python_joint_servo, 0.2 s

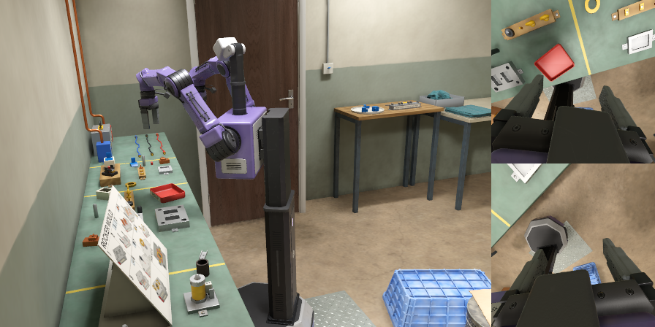R joints 172 -20 -40 114 47 -87 -21, 384 -399 292, 0 0 -100, 0 -100 0, 94. L joints 151 -2 46 74 12 -101 76, 493 -13 327, 0 0 -100, 0 -100 0, 94. Torso joints 732. Base. Camera -399 1816 755, 23 -92 -31, -97 -23 -4
right.servo_j([3.000, -0.351, -0.704, 1.993, 0.825, -1.523, -0.367])
right.gripper.move(0.094)
left.servo_j([2.641, -0.028, 0.796, 1.284, 0.209, -1.771, 1.319])
left.gripper.move(0.094)
torso.move(0.732)
base.move(0.000, 0.000, 0.000)

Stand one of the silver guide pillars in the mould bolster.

right.servo_j([3.000, -0.343, -0.723, 2.000, 0.821, -1.518, -0.389])
left.servo_j([2.654, -0.041, 0.805, 1.285, 0.217, -1.775, 1.334])
base.move(0.001, 0.000, 0.093)
